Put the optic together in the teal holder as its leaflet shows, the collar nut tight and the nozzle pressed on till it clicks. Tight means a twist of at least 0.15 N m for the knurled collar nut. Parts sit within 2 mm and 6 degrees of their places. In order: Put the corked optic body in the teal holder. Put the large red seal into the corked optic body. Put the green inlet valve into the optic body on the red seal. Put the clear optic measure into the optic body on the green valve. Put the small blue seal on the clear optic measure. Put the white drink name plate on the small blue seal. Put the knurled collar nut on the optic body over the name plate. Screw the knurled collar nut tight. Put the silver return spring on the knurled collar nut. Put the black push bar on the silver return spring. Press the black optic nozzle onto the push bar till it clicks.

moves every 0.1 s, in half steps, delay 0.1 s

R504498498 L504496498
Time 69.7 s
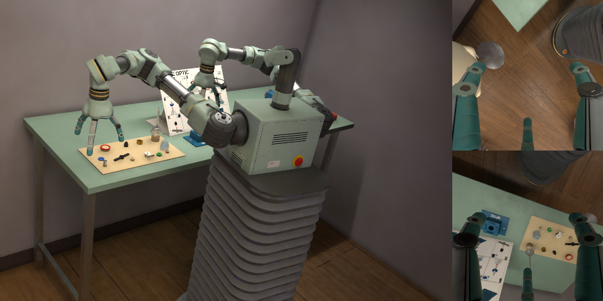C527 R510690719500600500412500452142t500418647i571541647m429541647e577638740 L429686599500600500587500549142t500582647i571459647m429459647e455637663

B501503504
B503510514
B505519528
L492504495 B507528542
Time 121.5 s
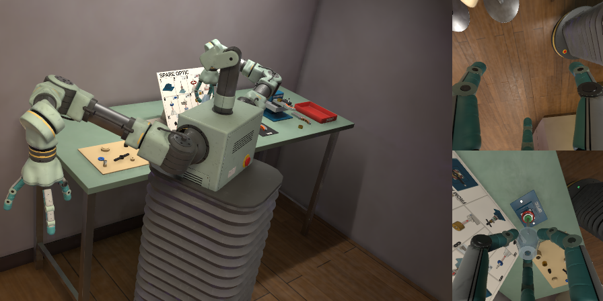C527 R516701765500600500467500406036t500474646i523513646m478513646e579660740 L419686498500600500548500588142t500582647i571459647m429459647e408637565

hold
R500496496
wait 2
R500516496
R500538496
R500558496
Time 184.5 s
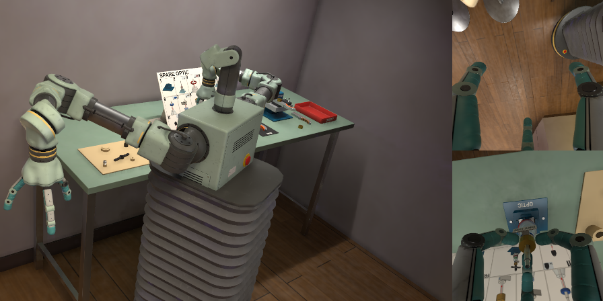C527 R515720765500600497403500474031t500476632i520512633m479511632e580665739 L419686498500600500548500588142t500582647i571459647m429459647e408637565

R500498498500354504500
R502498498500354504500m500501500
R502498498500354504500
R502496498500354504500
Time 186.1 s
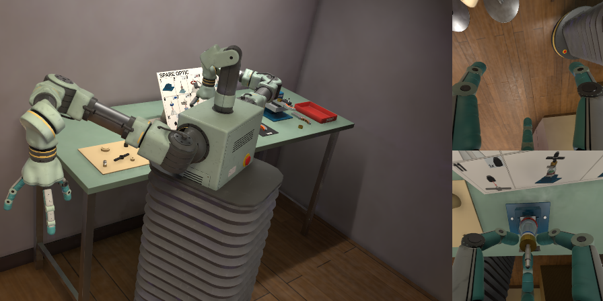C527 R515720765500600497595501533032t500476632i521512633m479512633e580665739 L419686498500600500548500588142t500582647i571459647m429459647e408637565

R502496498500354504500
R502496498500354504500
R502498498500354504500
R502498498500362504500
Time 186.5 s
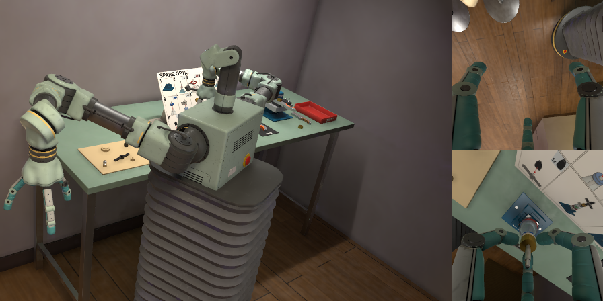C527 R515720765500600497542502591032t500476632i521512633m479512633e581665739 L419686498500600500548500588142t500582647i571459647m429459647e408637565

R500498498500400502500
R500496498500442502500
hold
hold
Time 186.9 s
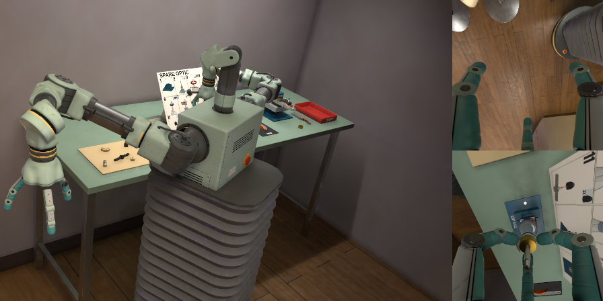C527 R515720765500600497500503600032t500476632i521512633m479512633e580665739 L419686498500600500548500588142t500582647i571459647m429459647e408637565

hold
hold
Rt500504500i496497500m503498500
Rt500505500m504497500
Ri495497500
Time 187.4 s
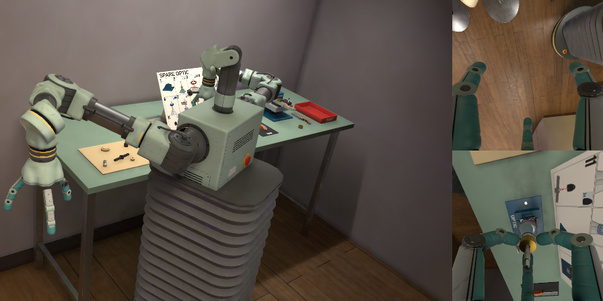C527 R515720765500600497499503600027t500479632i518511633m481511633e580665739 L419686498500600500548500588142t500582647i571459647m429459647e408637565

Rt500504500i495497500m504497500
Rt500501499i496498498m504498498
Rt500507495i489494491m512493492
Rt500510493i485491488m516491488
Ri486492489m515492489
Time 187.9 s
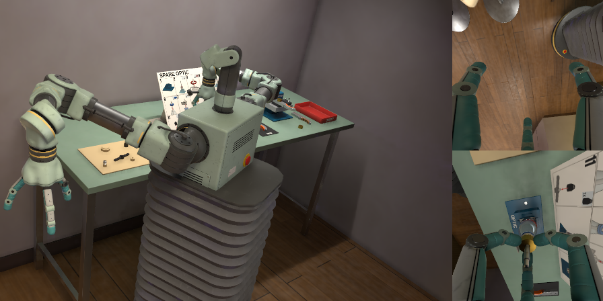C527 R515720765500600497499503600022t500481632i516509632m483509632e580665739 L419686498500600500548500588142t500582647i571459647m429459647e408637565

hold
Rm514492490
hold
R502496498502506500500
R502496498502542498500
